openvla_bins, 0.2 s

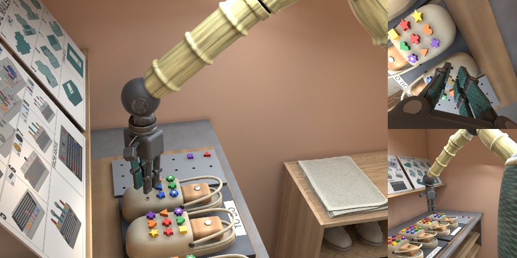R -114 126 1178, 1 85 53, -80 -31 51, 18. Camera 870, 0 -85 -52

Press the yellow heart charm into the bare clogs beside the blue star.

121 137 123 127 128 128 28
